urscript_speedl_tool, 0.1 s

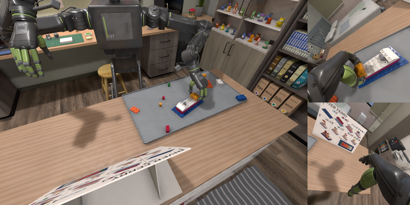R -397 275 464, 0 100 0, 17 0 -99, 96, tips 15 -12 123, 21 106 124, 4 106 125, -13 107 122, -28 104 102. L 241 533 587, -1 100 -1, -64 0 77, 41, tips 15 -19 124, 23 -75 125, 6 -75 125, -10 -43 56, -22 -42 51. Base. Camera 1390, 1 71 70, 100 -1 0

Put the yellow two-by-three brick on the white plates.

speedl(in_tool([0.000, 0.000, 0.000, 0.00, 0.00, 0.00]), a=5) # right
rq_move(0) # right
set_thumb([0.000, 0.000, 0.000]) # right
set_index([0.000, 0.000, 0.000]) # right
set_middle([0.000, 0.000, 0.000]) # right
set_ring([0.000, 0.000, 0.000]) # right
set_little([0.000, 0.000, 0.000]) # right
speedl(in_tool([0.001, 0.002, 0.028, 0.00, 0.00, 0.00]), a=5) # left
rq_move(183) # left
set_thumb([0.000, 0.000, 0.000]) # left
set_index([0.000, 0.000, 0.000]) # left
set_middle([0.000, 0.000, 0.000]) # left
set_ring([0.000, 0.000, 0.000]) # left
set_little([0.000, 0.000, 0.000]) # left
set_base([0.000, 0.000, 0.00])
